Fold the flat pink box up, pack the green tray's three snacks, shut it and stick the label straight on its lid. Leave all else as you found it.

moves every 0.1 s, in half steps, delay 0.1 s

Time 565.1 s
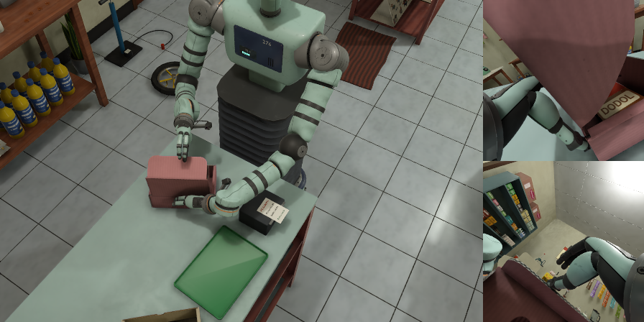C554 R459778457497544410498410456028t513511606i517552605m503552605e450811572 L462833449486590540599515501081t513519598i518402599m503402600e545789477

Rt500508499
Rt500508499
Rt500507499
R500500500500498500500t500505499
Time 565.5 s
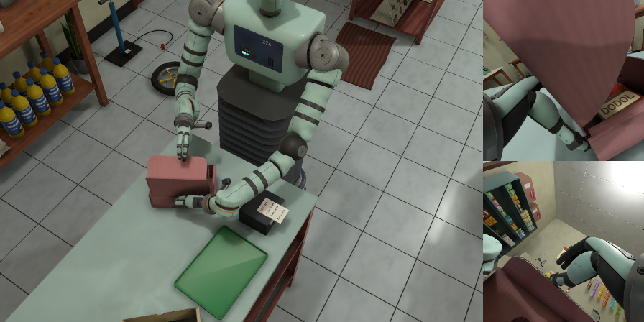C554 R459778457497544410498410456016t513523605i517552605m503552605e450811572 L462833449486590540599515501081t514519598i518402599m503402600e545789477

hold
Lt501501500i501500500
hold
Rt500498501
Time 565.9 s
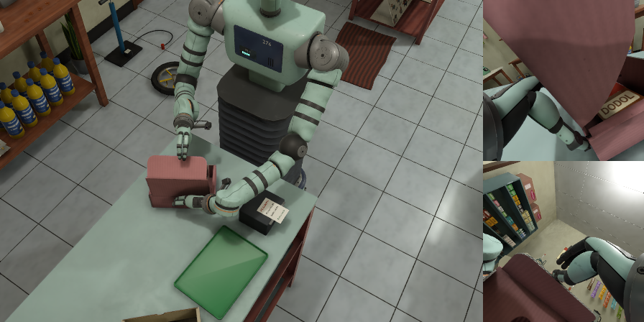C554 R459778457498544410498410456011t513529604i517552605m503552605e449811572 L462833449486590540599515501081t514520598i519402599m503402600e545789477

R501506502t500497501
R501516502 Li500500501
R501522502t499496501 Lt500499500
R500522500t499495501
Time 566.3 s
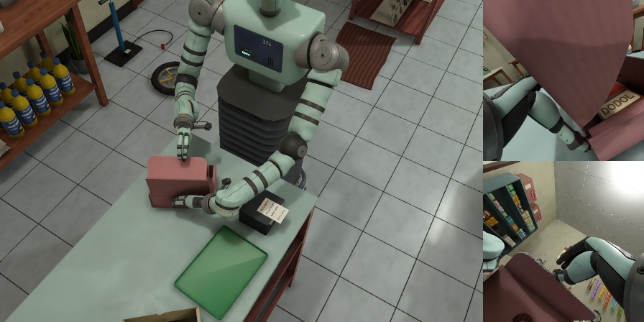C554 R459780458498544410498410456010t513529604i517552605m503552605e450812574 L462833449486590540599515501081t513520598i518402599m503402600e545789477

R500522500t499494501 Li501501500
R500522500 Li501501499
R500522500
R500522500t500493501i500503500m500502500
